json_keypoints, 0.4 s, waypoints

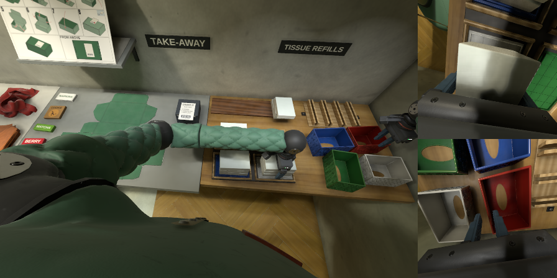R 763 -571 121, 0 0 -100, 94 34 0, 26. L 552 -169 37, -1 -1 -100, 96 27 -1, 98. Base. Camera 130 14 825, 50 17 -85, 30 -95 -1
{"right": {"points": [762.5, -571.5, 240.7, 741.3, -579.0, 120.6, 784.3, -563.4, 120.7]}, "left": {"points": [553.0, -168.5, 157.4, 609.0, -153.2, 36.9, 495.4, -185.3, 37.9]}, "base": [0.0, 0.0, 0.000]}

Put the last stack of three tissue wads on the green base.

{"right": {"points": [762.5, -571.3, 240.7, 741.3, -578.9, 120.6, 784.3, -563.2, 120.8]}, "left": {"points": [553.1, -167.8, 169.3, 610.3, -152.4, 48.8, 494.3, -185.0, 49.9]}}
